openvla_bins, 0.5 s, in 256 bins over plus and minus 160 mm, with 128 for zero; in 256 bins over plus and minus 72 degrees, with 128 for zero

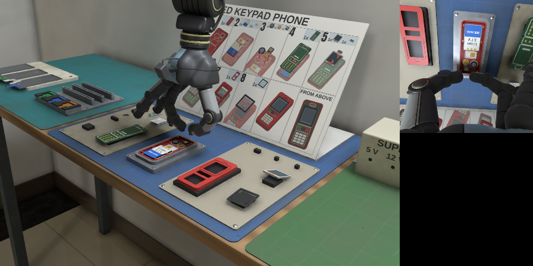R -27 -5 874, -9 94 33, -75 -28 60, 12, tips 0 -19 158, 30 123 158, 0 16 160, -30 124 157. Camera 398, 3 -91 -41

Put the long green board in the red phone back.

98 121 135 130 132 127 38 128 123 128 128 128 128 128 133 128 128 128 128
